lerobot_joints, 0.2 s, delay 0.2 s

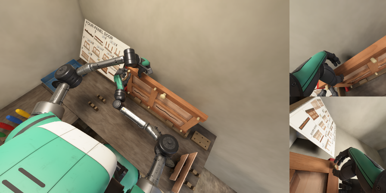R joints 78 3 -95 89 -34 -56 32, 544 221 323, 100 -1 0, 1 94 34, 17, tips 15 30 124, 24 62 125, 6 62 125, -10 40 66, -22 39 59. L joints 87 37 -61 94 56 -90 48, 582 132 352, 1 0 -100, -100 1 -1, 36, tips 15 -22 124, 24 -74 125, 7 -73 125, -10 -40 66, -21 -39 59. Torso joints 305. Base. Camera 139 -117 964, 45 21 -87, 59 -80 12
{"right_j1.pos": 77.9, "right_j2.pos": 2.6, "right_j3.pos": -95.3, "right_j4.pos": 89.4, "right_j5.pos": -34.4, "right_j6.pos": -56.1, "right_j7.pos": 31.8, "right_grip.pos": 18, "right_thumb_x.pos": 15.3, "right_thumb_y.pos": 29.8, "right_thumb_z.pos": 124.2, "right_index_x.pos": 23.9, "right_index_y.pos": 61.8, "right_index_z.pos": 125.4, "right_middle_x.pos": 6.5, "right_middle_y.pos": 61.6, "right_middle_z.pos": 125.4, "right_ring_x.pos": -9.6, "right_ring_y.pos": 40.2, "right_ring_z.pos": 65.7, "right_little_x.pos": -21.5, "right_little_y.pos": 39.4, "right_little_z.pos": 59.4, "left_j1.pos": 86.8, "left_j2.pos": 36.9, "left_j3.pos": -61.4, "left_j4.pos": 93.9, "left_j5.pos": 56.1, "left_j6.pos": -90.2, "left_j7.pos": 47.6, "left_grip.pos": 38, "left_thumb_x.pos": 15.2, "left_thumb_y.pos": -22.0, "left_thumb_z.pos": 124.3, "left_index_x.pos": 23.8, "left_index_y.pos": -73.5, "left_index_z.pos": 125.1, "left_middle_x.pos": 6.7, "left_middle_y.pos": -73.4, "left_middle_z.pos": 124.9, "left_ring_x.pos": -9.9, "left_ring_y.pos": -39.9, "left_ring_z.pos": 65.8, "left_little_x.pos": -21.3, "left_little_y.pos": -39.1, "left_little_z.pos": 59.1, "t1.pos": 305.2, "forward.pos": 0.0, "left.pos": 0.0, "turn_left.pos": 0.0}

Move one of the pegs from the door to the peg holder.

{"right_j1.pos": 78.6, "right_j2.pos": 2.3, "right_j3.pos": -95.6, "right_j4.pos": 87.3, "right_j5.pos": -34.6, "right_j6.pos": -54.6, "right_j7.pos": 33.4, "right_grip.pos": 4, "right_thumb_x.pos": 15.4, "right_thumb_y.pos": 36.2, "right_thumb_z.pos": 124.2, "right_index_x.pos": 24.0, "right_index_y.pos": 53.7, "right_index_z.pos": 125.5, "right_middle_x.pos": 6.5, "right_middle_y.pos": 53.6, "right_middle_z.pos": 125.5, "right_ring_x.pos": -9.6, "right_ring_y.pos": 40.2, "right_ring_z.pos": 65.5, "right_little_x.pos": -21.4, "right_little_y.pos": 39.4, "right_little_z.pos": 59.4, "left_j1.pos": 85.2, "left_j2.pos": 38.0, "left_j3.pos": -63.0, "left_j4.pos": 95.4, "left_j5.pos": 55.2, "left_j6.pos": -88.0, "left_j7.pos": 48.9, "left_grip.pos": 29, "left_thumb_x.pos": 15.2, "left_thumb_y.pos": -27.3, "left_thumb_z.pos": 123.3, "left_index_x.pos": 23.8, "left_index_y.pos": -69.4, "left_index_z.pos": 125.1, "left_middle_x.pos": 6.7, "left_middle_y.pos": -69.2, "left_middle_z.pos": 124.9, "left_ring_x.pos": -9.9, "left_ring_y.pos": -39.9, "left_ring_z.pos": 65.4, "left_little_x.pos": -21.3, "left_little_y.pos": -39.1, "left_little_z.pos": 60.1, "t1.pos": 305.6, "forward.pos": 0.1, "left.pos": 0.1, "turn_left.pos": 0.0}
